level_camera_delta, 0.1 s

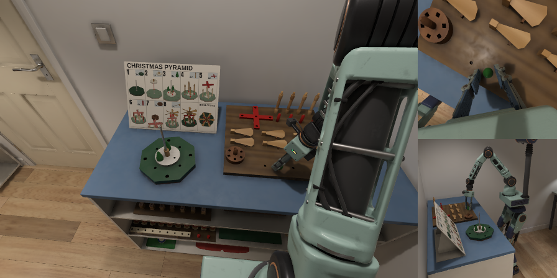R 279 635 445, -16 97 20, 77 0 63, 40. Base. Head 5 48. Camera 680, 0 74 67, 100 0 0

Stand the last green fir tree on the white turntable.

R500500500500500500460 B500500500 E500500
